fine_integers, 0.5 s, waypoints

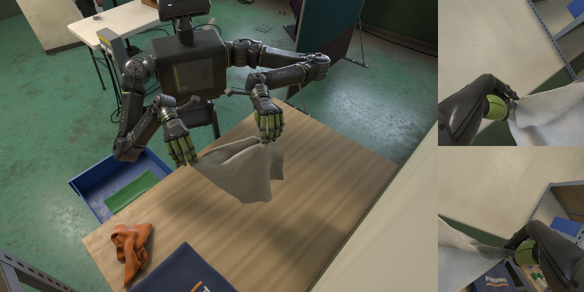R 530 -91 1209, 70 17 -69, 70 1 72, 0, tips 15 40 125, 22 53 126, 5 52 126, -13 47 122, -28 49 109. L 525 146 1213, 72 -14 -68, -69 -2 -72, 0, tips 16 -44 123, 26 -54 126, 5 -45 123, -12 -47 122, -28 -49 109. Base. Camera 1046 -118 1849, -64 14 -76, 26 96 -5
53015,-9077,120888,17234,18691,9051,0,1471,3956,12486,2162,5297,12643,538,5232,12590,-1293,4727,12206,-2806,4886,10904,52489,14620,121336,-17488,18185,-8956,0,1575,-4370,12296,2597,-5406,12619,469,-4537,12339,-1209,-4680,12189,-2760,-4894,10875,0,0,0

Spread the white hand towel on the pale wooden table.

52934,-9852,122942,17155,18210,9294,0,1917,7513,10650,1879,3043,11613,511,4183,12042,-1293,4720,12206,-2797,4883,10904,52928,13929,123396,-16948,18209,-9363,0,1927,-7136,10728,1928,-3576,11694,500,-4044,11967,-1208,-4751,12188,-2773,-4929,10872,-6,-4,-2
